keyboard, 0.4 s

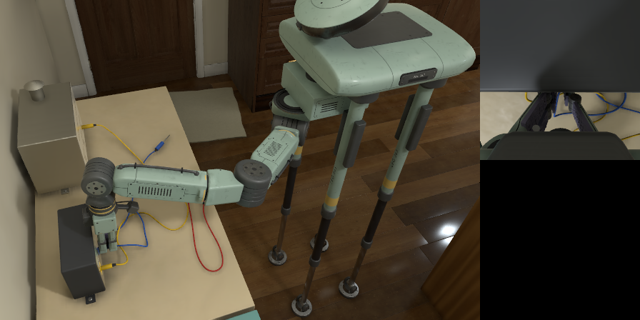R -321 935 651, -10 99 -3, -34 0 94, 11. Base. Camera 1859, 2 69 72, 100 -3 0

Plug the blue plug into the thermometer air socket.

> a7 s2 x11
